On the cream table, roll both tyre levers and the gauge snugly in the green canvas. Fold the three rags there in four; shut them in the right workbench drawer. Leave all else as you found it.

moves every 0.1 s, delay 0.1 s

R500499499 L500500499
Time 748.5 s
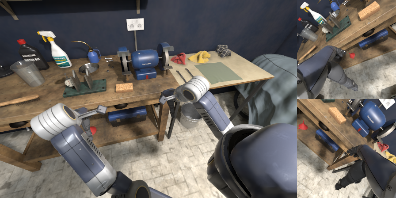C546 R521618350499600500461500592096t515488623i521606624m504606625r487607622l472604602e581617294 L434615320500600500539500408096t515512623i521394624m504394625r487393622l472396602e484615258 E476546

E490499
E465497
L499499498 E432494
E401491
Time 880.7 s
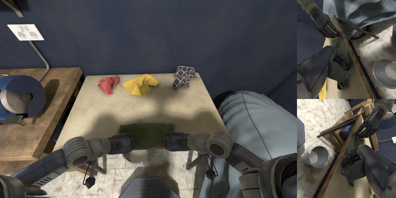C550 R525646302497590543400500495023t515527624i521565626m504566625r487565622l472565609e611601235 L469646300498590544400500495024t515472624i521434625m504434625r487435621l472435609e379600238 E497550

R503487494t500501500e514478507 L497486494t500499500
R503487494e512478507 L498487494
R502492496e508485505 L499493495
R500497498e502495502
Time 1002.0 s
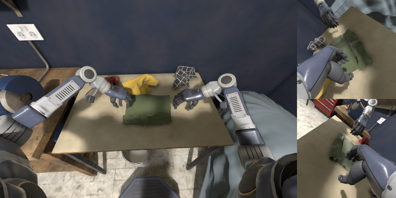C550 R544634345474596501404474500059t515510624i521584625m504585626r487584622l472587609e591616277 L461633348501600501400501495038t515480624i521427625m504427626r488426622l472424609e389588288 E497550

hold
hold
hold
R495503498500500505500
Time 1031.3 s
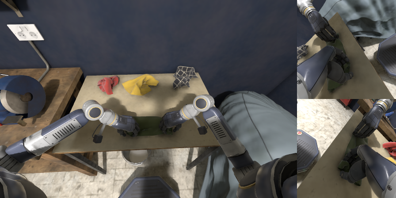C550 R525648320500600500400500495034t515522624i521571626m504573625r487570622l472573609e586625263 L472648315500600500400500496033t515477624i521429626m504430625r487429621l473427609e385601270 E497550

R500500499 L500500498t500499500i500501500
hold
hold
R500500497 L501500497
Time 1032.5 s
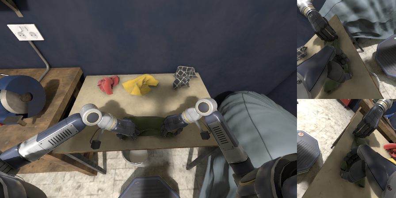C550 R526646314500600500400500495033t515523624i521571626m504570626r487571622l472573609e585626259 L472646309500600500400500495032t515477624i521430626m504430625r487429621l473427609e383601266 E497550

R504483495 L498482495
R503488496 L498488497
L499495498
hold
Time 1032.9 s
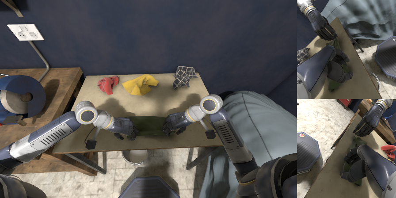C550 R527641313500600500400500495033t515523624i521571626m504570626r487571622l472573609e587625260 L471641307500600500400500496032t515477624i521430626m504430625r487429621l473427609e382599266 E497550

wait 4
L501500499
hold
hold
R500498503500507500500t500498500i500502500m500502500r500502500l500502500 L499499504500492500500t500502500i500499500m500498500r500498500l500499500
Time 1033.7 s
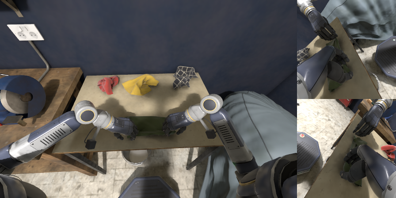C550 R527641313500600500400500495033t515523624i521571626m504570626r487571622l472573609e587625260 L471641307500600500400500496032t515477624i521430626m504430625r487429621l473427609e382599266 E497550

R500497507500514500500t500490500i500510500m500511500r500511500l500509500 L498498508500485500500t500510500i500490500m500490500r500490500l500491500
R501497508500517500500t500484500i500516500m500517500r500517500l500516500 L497497509500483500500t500517500i500483500m500483500r500483500l500486500e498499495
R501497508500517500500t500486500r500513500 L497496510501483500500
R500497508501517500500r500507500e497503495 L497496510501483500500
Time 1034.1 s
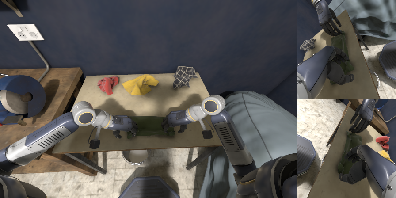C550 R527640316500600499402500518061t515509624i521585626m504585626r487586622l472588609e584627257 L470640312500600500404500472061t515491624i521415626m504415625r487414621l472414610e381599263 E497550

R500497508501517500500e497503496 L497497510500483500500
R501497508500517500500e494504496 L497497510500483500500l500498500
R501496508500517500500 L497497510500483500500
R500497509501517500500 L497497509500483501500l500498500
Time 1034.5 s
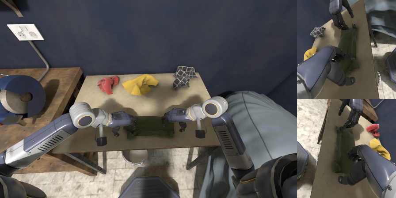C550 R528638320500600499410500543066t515506624i521587626m504587626r487587622l472589609e582628256 L469638316500600500415500448066t515494624i521413626m504413625r487412621l472411609e382601262 E497550

R500497508501517500500 L498497509500483501500
R501497508500517500500 L498497510501483500500
R501497508500517500500 L497497510501483500500
R500497508500517499500 L497496510500483500500
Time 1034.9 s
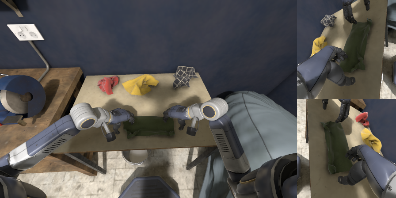C550 R528637325500600500426500568066t515506624i521587626m504587626r487587622l472589609e579630255 L467637322500600500434500425066t515494624i521413626m504413625r487412621l473412609e385605262 E497550

R500497508501517499500 L498496509500483500500
R500496508501517500500 L498497509500483500500
R500496508500517500500 L497497510500483501500
R501497508500517500500 L497497510500483501500e509504512
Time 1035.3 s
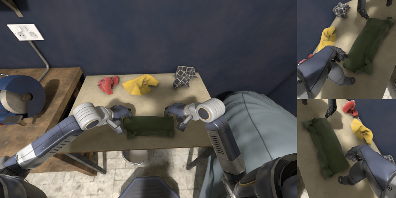C550 R528636328500600500444500583066t515506624i521587626m504587626r487587622l472589609e576631257 L466636326500600499452499412066t515494624i521413626m504413625r487412621l473412609e389608265 E497550

R501497508501517500500 L498497510500483500500e509504512
R501497508501517500500 L497497509501483500500e510505511
R500497508500517500500 L497497509501483501500
R500497508500517500500 L498497510500483501500
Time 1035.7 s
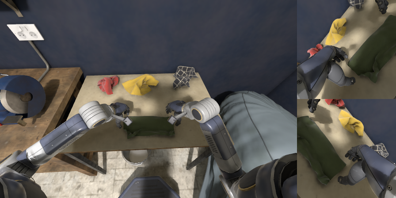C550 R528634332500600500467500594066t515506624i521587626m504587626r487587622l472589609e575631260 L465635330500600500477500403066t515494624i521413626m504413625r487412621l473412609e393610270 E497550

R501497509500517499500 L498497510500483500500
R501497509501517499500 L497497509500483500500
R500496507501516500500e501495515 L497497508500484500500
R500497504500510500500 L499498505500490500500
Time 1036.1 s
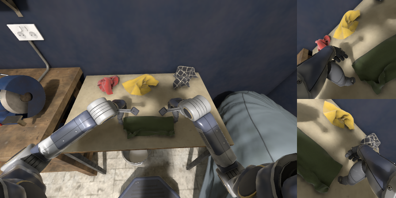C550 R529633336500600500492500600066t515506624i521587626m504587626r487587622l472589609e574630266 L464633335500600499503499400066t515494624i521413626m504413625r487412621l473412609e399612276 E497550

R500499501500503500500
hold
hold
R497511497 L502510500
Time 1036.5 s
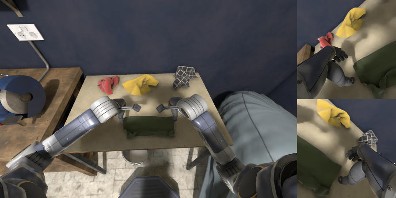C550 R529633337500600500495500600066t515506624i521587626m504587626r487587622l472589609e575629267 L464633335500600499506499400066t515494624i521413626m504413625r487412621l473412609e399612277 E497550

R494523495 L505522501e501506494
R493527494 L506526500
R493524495 L505524500
R496517496 L503517500
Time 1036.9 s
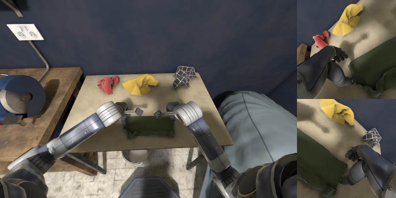C550 R526643335500600500495500600066t515506624i521587626m504587626r487587622l472589609e568634257 L466643336500600499505499400066t515494624i521413626m504413625r487412621l473412609e401615274 E497550

R499511498 L501511499
R500508499 L500508499
R500507499 L500507499
R500507499 L500507499
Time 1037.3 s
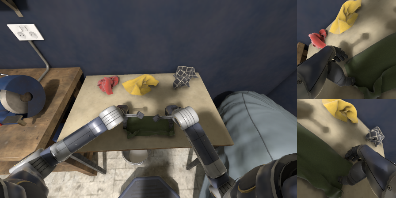C550 R525648335500600500495500600066t515506624i521587626m504587626r487587622l472589609e564635252 L466648336500600499505499400066t515494624i521413626m504413625r487412621l473412609e401617272 E497550

R500507499 L500507499
R500504499 L500504499
hold
hold
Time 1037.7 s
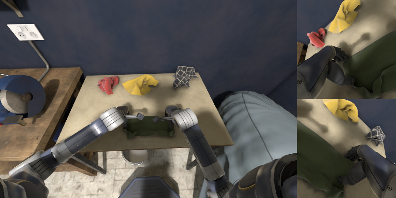C550 R525649335500600501495499600066t515506624i521587626m504587625r487587622l472589609e563636250 L466650336500600500505500400066t515494624i521413626m504413625r487412621l473412609e401617271 E497550

Rt500505500i500496500m500496500r500496500l500495500 Lt500495500i500503500m500504500r500505500l500502500
Rt500506500m500495500l500494500 Lt500494500i500504500m500505500l500503500
Rt500506500i500496500r500496500l500494500 Li500504500r500505500l500502500
Rt500505500i500495500m500495500r500495500l500494500 Lt500495500i500504500m500505500r500505500l499498499
Rt500505500i500495500m500495500r500495500l500494500 Lt500496500i500505500m500505500r500505500l499497498
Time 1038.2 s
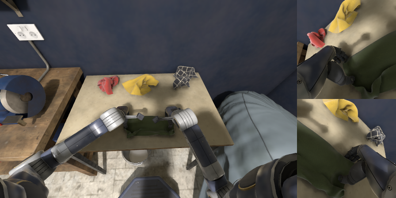C550 R525649335500600500495500600056t515511624i521583626m504583625r487582622l472582609e563636250 L466650336500600500505500400057t515488624i521416626m504417625r487418621l474418611e401617271 E497550

Rm500495500r500495500l500494500 Lt500496500m500505500r500505500l499496498
Rt500504500i500495500m500495500r500495500l500494500 Lt500496500i500505500m500505500r500505500l499492498
Rt500504500i500495500m500495500r500494500l500494500 Lt500496500i500505500m500505500r500505500
R500500499t500504500i500495500m500495500r500494499l500494500 L501501499t500496500i500505500m500505500r500505500
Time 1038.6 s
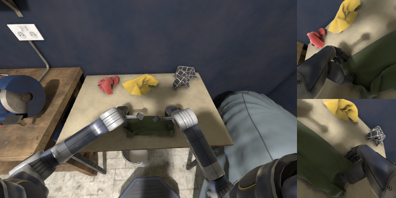C550 R525649335500600501495499600049t515515624i521580626m504578625r487577622l472575609e563636250 L466650336500600500505500400049t515485624i521419626m504423625r487424621l473414610e401617271 E497550

Rt500504500i500495500m500495500r500494499l500494500 Lt500496500i500505500m500505500r500505500
Rt500504500i500494500m500495500r500494500l500495500 Lt500496500i500505500m500505500r500505500
Rt500504500i500494500m500495500l501495500 Lt500496500i500506500m500505500r500505500
Rt500504500i500494500m500495500r500495500l501495500 Lt500496500i500506500m500505500r500505500
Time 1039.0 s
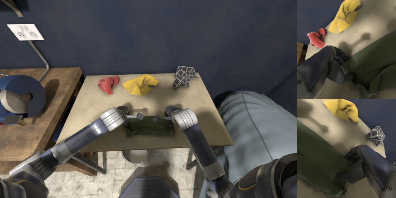C550 R525649335500600500495500600039t515519624i521575626m504571625r487569622l472568609e563636250 L466650336500600500506500400042t515482624i521423626m504428625r487430621l472410609e401617271 E497550

Rt500505500i500494500m500495500r500495500l500495500 L500501499t500496500i500506500m500505500r500505500
Rt500505500i500493499m500495500r500495500l500495500 Lt500496500i500507500m500505500r500505500
Rt500505500i500493499m500495500r500495500l500495500 Lt500496500i500507500m500505500r500505500
Rt500505500i500493500m500495500r500495500l500495500 Lt500496500i500507499m500505500r500505500
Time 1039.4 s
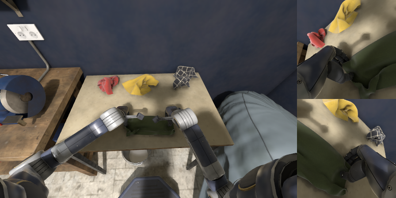C550 R525649335500600500495500600027t515524624i521567625m504565625r487563622l472561609e563636250 L466649336500600500506500400031t515478625i521429626m504435625r488437621l472410609e401617271 E497550

Rt500506500m500495500r500495500l500495500 Lt500495500i500508499m500505500r500505500
Rt500506500i500495500m500495500r500495500l500495500 Lt500495500i500508500m500506500r500505500
Rt500507500i500493500m500494500r500495500l500495500 Lt500495500i500505500m500506500r500505500
Rt500507500i500493500m500494500r500495500l500495500 L500501499t500494500i500506500m500506500r500505500
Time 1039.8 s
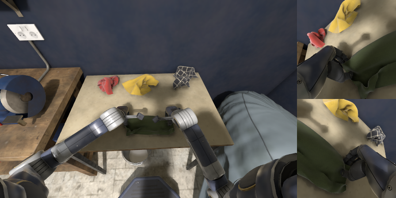C550 R525649335500600500495500600018t514528625i521562626m504559626r487556622l472554609e563636251 L466649336500600500506500400020t515474625i521436626m504441626r488443622l472410609e401617271 E497550

Rt501508499i500493499m500494499r500494500l500495500 Lt500494499i500508499m500506499r500505500
R501501499t501508499i500491499m500494499r500494500 Lm500506499r500505500
Rt501508499i500492499m500494499r500494500 Lt500494499i500507499m500506499r500505500
Rt500502499i500492499m500494499 Lt500496500i500507500m500505500r500505500
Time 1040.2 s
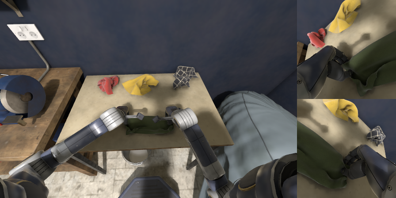C550 R525649335500600500495500600008t515532625i521557627m504554626r487550622l472550609e563636250 L466649336500600500506500400011t515469624i521441626m504447625r488448622l472410609e401617271 E497550

R500500499i500496498m500494499 Lm500505500r500504500
Rt501506499i500495498m501499499 Lt500496500i500508499m500505500
Rt501511498i499494498m501499499 Lt500494500i500504499
Rt501515497i499492498m501498499 L501501498
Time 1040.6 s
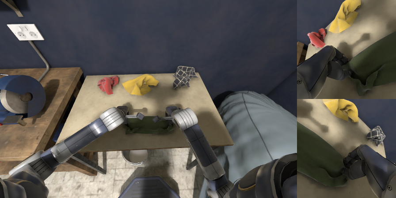C550 R525649335500600500495500600005t515532625i521554626m504551626r487547622l472549609e563636251 L466649336500600500506500400005t515468625i522446627m504452626r488453622l472410609e401617271 E497550

Rt501515495m500497498 Lt500496499i499504499
R500501500t501514496i499492497m500496498 Lt500492497i499508498m501504498
Lt501488496i499510497m501505497
Lt501487496i499510497
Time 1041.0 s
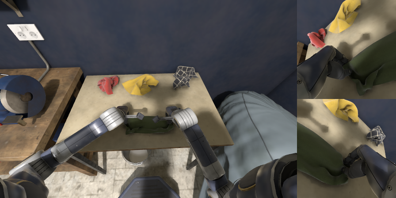C550 R525649335500600500495500600002t515535625i521553626m504552626r487547622l472549609e563636251 L466649336500600500505500400000t515465625i521448626m504452626r488453622l472410609e401617271 E497550

Ri500492497
hold
hold
hold
hold
hold
L501502499
hold
hold
hold
hold
hold
L500501499
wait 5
L501502498
hold
hold
L501501499
hold
hold
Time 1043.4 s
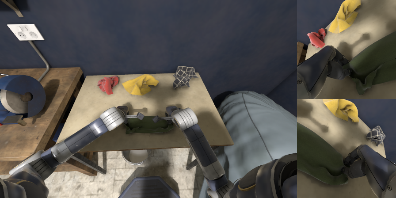C550 R525649335500600500495500600002t515535625i521553626m504552626r487547622l472549609e563636251 L466649336500600500505500400000t515465624i521449626m504452626r488453622l472410609e401617271 E497550

hold
L500502499
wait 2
Rt502517495i499490497m500495498 Lt502485495i499509496m500506497
Rt503527489i499485494m501492496 Lt503475490i498515494m501508496l500501500
Rt505535483i498480491m501489495 Lt505467485i498519491m501511494
R500500499t505535482i497480490 Lt505468485i499520491l500501500
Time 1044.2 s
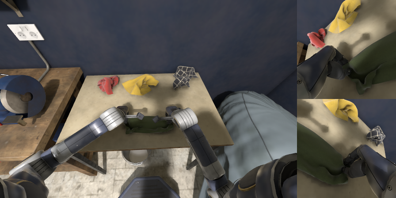C550 R525649335500600500495500600001t515536625i522552626m505553626r487547622l472549609e563636251 L466649336500600500505500400000t515463624i519450625m506452626r488453622l472411609e401617271 E497550

R500498499t504535483m500488494 L501499499t505468484l500502501
R500495500 L501497498
R500493500 L501495499
R500493498t504535483 L501493499l501499500
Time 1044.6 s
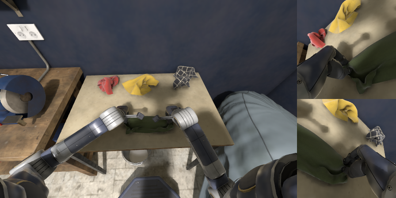C550 R525647335500600500495500600001t515537625i523552626m503552626r487548622l472549609e565635252 L466648336500600499505499400000t516462624i521451625m507452626r488453622l472413610e401617271 E497550

R500493498i496480491 L501492498
R500493499 L500492498
R500493499 L500493499
R500492499 L501494499
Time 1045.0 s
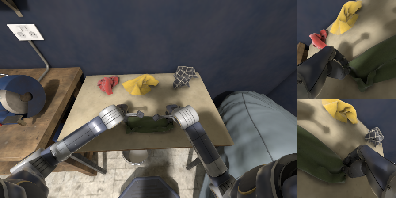C550 R525645335500600500495500600000t516537625i522552626m503552626r487548622l472549609e567634255 L466645336500600499506499400000t516462624i521450625m507453626r488453622l473412610e401616273 E497550

Rm502488494 L501495499
hold
hold
hold
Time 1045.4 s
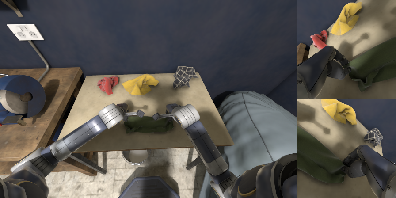C550 R525644335500600500495500600000t516537625i522552626m504552626r487548622l472549609e567634256 L466644336500600500505500400000t516461624i521450626m507453626r488453622l473412610e402616273 E497550

hold
hold
hold
hold
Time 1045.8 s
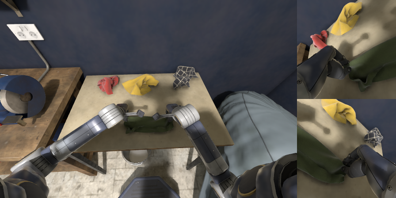C550 R525644335500600500495500600000t516537625i522552626m504552626r487548622l472549609e567634256 L466644336500600499505499400000t516461623i521450625m507453626r488453622l473412610e401616273 E497550

hold
hold
hold
hold
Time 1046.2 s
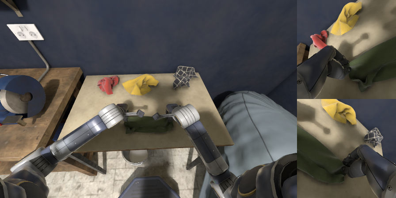C550 R525644335500600500495500600000t516537625i522552626m504552626r487548622l472549609e567634256 L466644336500600499505499400000t516461623i521450625m507453626r488453622l473412610e401616273 E497550

hold
hold
R500496500 L499496499
R501493500 L499493499
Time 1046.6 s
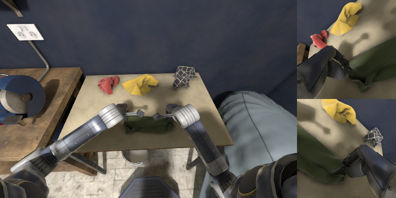C550 R525643335500600500495500600000t516537625i522552626m504552626r487548622l472549609e568634257 L466643336500600499505499400000t516461623i521450625m507453626r488453622l473412610e401616273 E497550

R501491500 L499492500
R501491500 L499491500
R501491501 L499491499
R501491501 L499491499
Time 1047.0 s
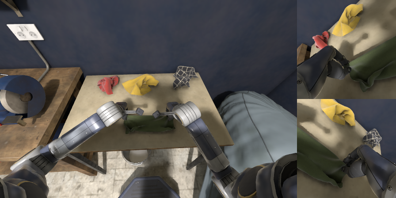C550 R525640336500600500495500600000t516537625i522552626m504552626r487548622l472549609e570633261 L466640336500600499505499400000t516461623i521450625m507453626r488453622l473412610e401615275 E497550

R500492500 L499491500
R501492500 L500492500
R501494500 L500495499
L499497499
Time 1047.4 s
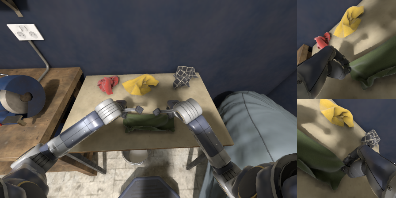C550 R525637336500600500495500600000t516537625i522552626m504552626r487548622l472549609e571631264 L466637336500600499505499400000t516461623i521450625m507453626r488453622l473412610e401614276 E497550

hold
hold
hold
hold
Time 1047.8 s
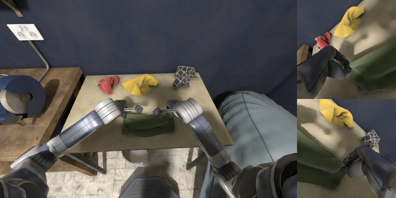C550 R525637336500600500495500600000t516537625i522552626m504552626r487548622l472549609e571631264 L465637336500600499505499400000t516461623i521450625m507453626r488453622l473412610e401614276 E497550

R501495500 L500496500
R501491502 L501492501e499494507
R500490503 L501490501
R500490503 L500490501
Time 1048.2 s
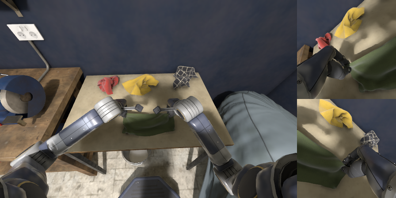C550 R525634337500600500495500600000t516537625i523552626m504552626r487548622l472549609e572630267 L466634337500600499505499400000t516461623i521450625m507453626r488453622l473412610e401612278 E497550

R500490503 L500490501
R500490503 L500490501
R500490502m501488494 L500489501
R500489502 L500490501
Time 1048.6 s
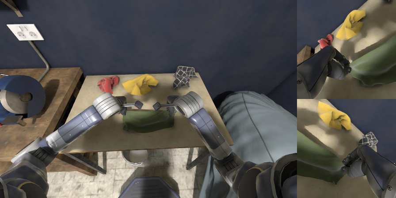C550 R525631339500600500495500600000t516537625i523552626m504552626r487547622l472549609e574628273 L466631338500600499505499400000t516461623i521450625m507453626r488453622l473412610e401611281 E497550

R500489503 L499490501
R501490503 L499490501
R501490503e505492512 L500490501
R500490502 L500491501
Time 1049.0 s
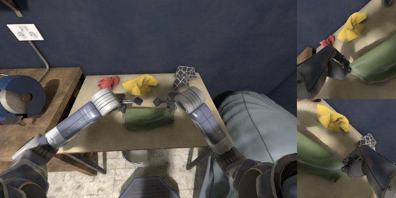C550 R525627340500600500495500600000t516537625i523552626m504552626r487547622l472549609e575625278 L466627339500600499505499400000t516461623i521450625m507453626r488453622l473412610e402609283 E497550

L500493500
R500497499 L500497499
hold
hold
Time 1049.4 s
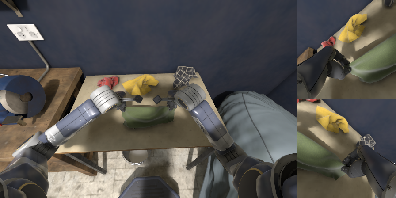C550 R525625341500600500495500600000t516537625i523552626m504552626r487547622l472549609e576624279 L466625339500600499505499400000t516461624i521450625m507453626r488453622l473412610e402608284 E497550

hold
hold
hold
hold
hold
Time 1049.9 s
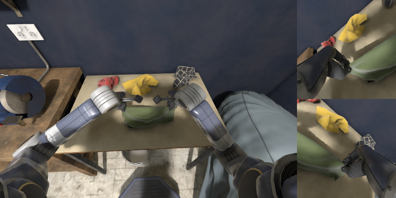C550 R525625341500600500495500600000t516537625i523552626m504552626r487547622l472549609e576624279 L466625339500600499505499400000t516461623i521450625m507453626r488453622l473412610e402608284 E497550

hold
hold
hold
hold
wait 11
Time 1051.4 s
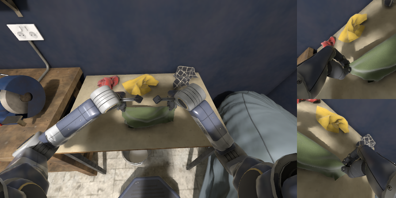C550 R525625341500600500495500600000t516537625i523552626m504552626r487547622l472549609e576624279 L466625339500600499505499400000t516461623i521450625m507453626r488453622l473412610e402608284 E497550

hold
hold
hold
hold
hold
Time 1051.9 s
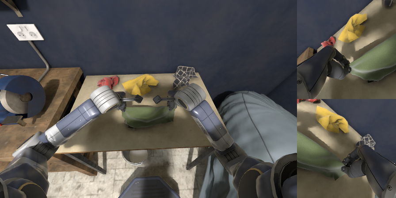C550 R525625341500600500495500600000t516537625i523552626m504552626r487547622l472549609e576624279 L466625339500600499505499400000t516461623i522450625m507453626r488453622l473412610e402608284 E497550

hold
hold
hold
hold
hold
